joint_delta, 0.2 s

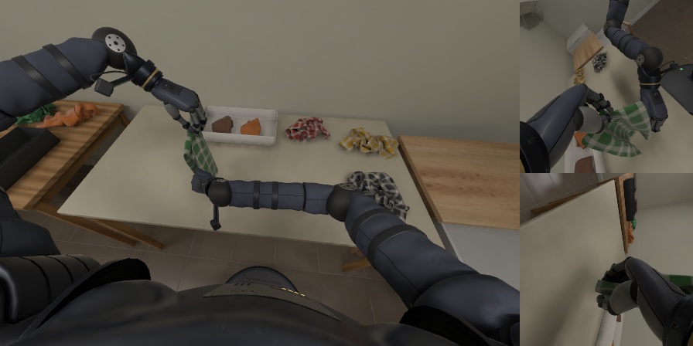R joints 54 -6 -93 87 12 -56 5, 441 243 900, 64 0 -77, 0 100 0, 27, tips 16 28 123, 21 68 125, 4 71 125, -12 68 122, -28 70 109. L joints 102 65 -97 98 127 -73 -60, 485 262 1122, 0 0 -100, -3 100 0, 0, tips 16 -47 122, 23 -60 126, 5 -59 126, -13 -53 122, -28 -55 110. Torso joints 765. Base. Head 8 55. Camera 122 10 1466, 57 8 -82, 14 -99 0

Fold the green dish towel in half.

R500500500500500500500473t503532487i499483495m500490497r500497500l500497500 L500500500500500500501500t504471482i496524489m500512494r500500500l500500500 B500500500
